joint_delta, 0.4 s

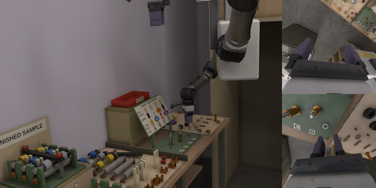R joints 10 57 -60 124 35 -77 47, 257 -268 100, 0 0 -100, 26 -97 0, 28. L joints 12 125 12 104 130 -103 19, 327 461 729, 0 0 -100, 0 -100 0, 94. Torso joints 498. Base. Camera 173 1678 756, 18 -95 -23, -98 -17 -7

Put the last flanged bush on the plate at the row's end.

R407655507517493661494500
